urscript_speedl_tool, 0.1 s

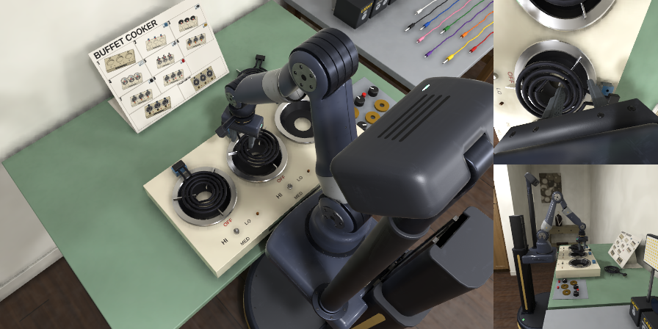R -13 985 649, 0 100 0, -92 0 39, 46. Base. Camera 1118, 0 87 50, 100 0 0

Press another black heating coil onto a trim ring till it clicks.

speedl(in_tool([-0.005, -0.004, 0.010, 0.00, 0.00, 0.00]), a=5)
rq_move(172)
set_base([0.000, 0.000, 0.00])
